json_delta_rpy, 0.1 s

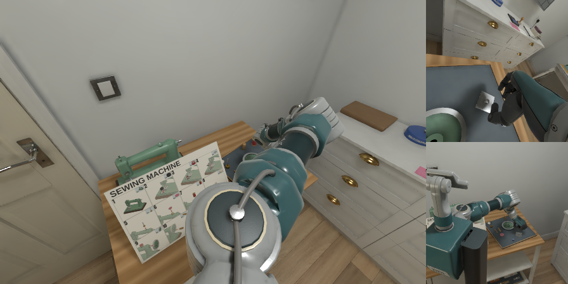R -151 -699 70, 1 0 -100, -100 -5 -1, 20, tips 17 23 106, 17 71 108, 6 44 74, -10 40 66, -22 39 60. Base. Head -80 43. Camera 63 -89 753, 13 -72 -68, -99 -17 0

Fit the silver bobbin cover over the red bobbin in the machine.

{"arm": {"position": {"x": -1.1, "y": 0.8, "z": -5.8}, "rotation": {"roll": 0.2, "pitch": 0.1, "yaw": 0.1}, "grip": 0.21}}
